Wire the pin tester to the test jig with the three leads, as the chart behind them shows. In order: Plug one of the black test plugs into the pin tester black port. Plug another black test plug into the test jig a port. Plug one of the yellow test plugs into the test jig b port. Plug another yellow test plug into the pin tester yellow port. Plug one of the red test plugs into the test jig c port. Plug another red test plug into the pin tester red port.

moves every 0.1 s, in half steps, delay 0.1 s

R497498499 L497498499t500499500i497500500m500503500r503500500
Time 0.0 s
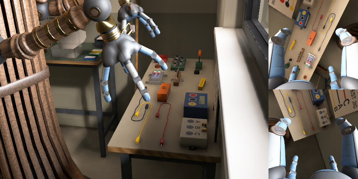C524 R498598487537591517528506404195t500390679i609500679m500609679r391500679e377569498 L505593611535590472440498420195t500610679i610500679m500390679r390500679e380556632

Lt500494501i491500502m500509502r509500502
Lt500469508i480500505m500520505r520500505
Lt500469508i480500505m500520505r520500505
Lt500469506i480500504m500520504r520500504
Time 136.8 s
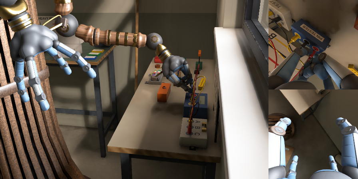C524 R442582448535594502492505400195t500390679i609500679m500609679r391500679e346570500 L562642568558570458440571535000t500473637i514498679m500524594r486499679e419570601

hold
hold
hold
hold
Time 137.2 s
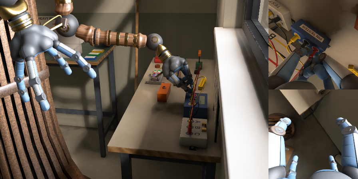C524 R442582448535594502492505400195t500390679i609500679m500609679r391500679e346570500 L562643568558570458439571535000t500474637i514499679m500524595r486499679e419570601

Li508500501r492500501
hold
hold
Li506500500r494500500
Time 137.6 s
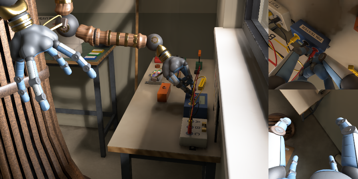C524 R442582448535594502492505400195t500390679i609500679m500609679r391500679e346570500 L562643568558570458439571535000t500473637i519499680m500524594r481499680e420570601

Li501501499r499500499
Li499501499r501501499
hold
hold
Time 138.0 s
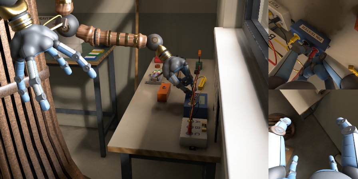C524 R442582448535594502492505400195t500390679i609500679m500609679r391500679e346570500 L562643568558570458439571535000t500473637i521499679m500525594r479500679e420570601

Lr501500500
hold
hold
hold
L499486498
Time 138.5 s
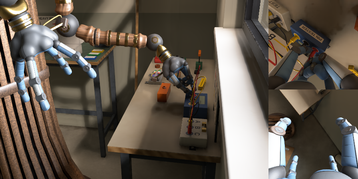C524 R442582448535594502492505400195t500390679i609500679m500609679r391500679e346570500 L562643568558570458439571535000t500473637i520500679m500524594r480500679e420570601

L501474497
L503472497
L503474497
L501482497
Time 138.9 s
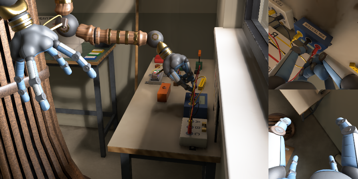C524 R442582448535594502492505400195t500390679i609500679m500609679r391500679e346570500 L563639567558570458439571535000t500473637i520500679m500525594r480500679e419570601

hold
hold
hold
Li492500499r508500499
Li491500499r510500498
